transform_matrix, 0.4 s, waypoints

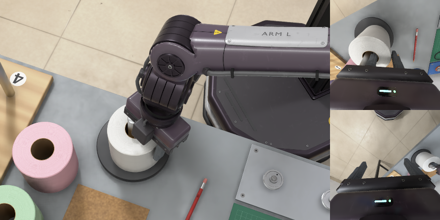R 503 -92 277, 0 0 -100, 0 100 0, 110. L 613 223 96, 15 4 -99, -34 94 -1, 39. Camera 770 536 1020, -21 -36 -91, -90 43 4
right matrix: -1.000 0.001 -0.002 0.503 0.001 1.000 -0.002 -0.092 0.002 -0.002 -1.000 0.277; gripper: 0.110
left matrix: -0.928 -0.340 0.154 0.613 -0.337 0.941 0.044 0.223 -0.160 -0.011 -0.987 0.096; gripper: 0.039

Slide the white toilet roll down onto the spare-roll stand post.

right matrix: -1.000 0.001 -0.001 0.503 0.001 1.000 -0.001 -0.093 0.001 -0.001 -1.000 0.278
left matrix: -0.928 -0.340 0.153 0.612 -0.337 0.940 0.047 0.222 -0.160 -0.008 -0.987 0.101
